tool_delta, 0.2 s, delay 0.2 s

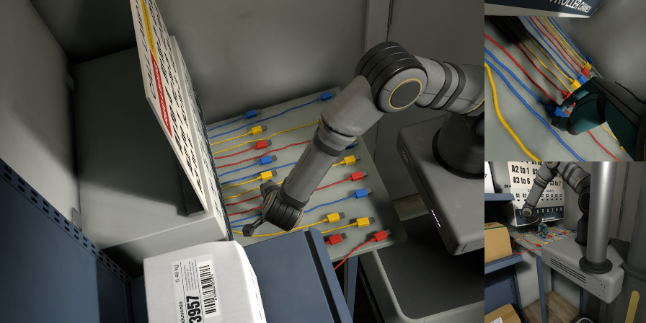R -101 1027 513, 0 100 0, -23 0 97, 4, tips 13 27 104, 14 50 106, 5 37 58. Base. Camera 1883, -14 84 53, 99 17 0

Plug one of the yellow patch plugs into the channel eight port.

R470500493500500500496t502514496i502485494m500500497 B500500500
